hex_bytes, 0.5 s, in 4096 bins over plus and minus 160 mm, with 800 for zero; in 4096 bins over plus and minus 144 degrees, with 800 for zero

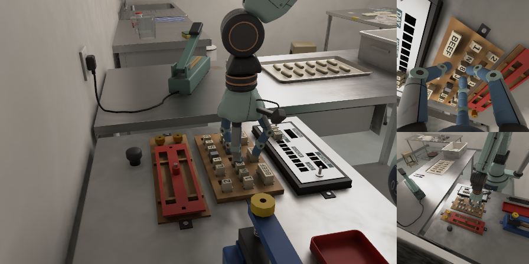R 79 359 590, 3 100 2, -98 3 -18, 26, tips 0 -32 147, 13 8 146, -13 8 147. Base. Camera 420, -2 46 89, 100 3 0

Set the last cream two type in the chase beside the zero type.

A56A928D77EE807803D13800800800800800800800800800800800800
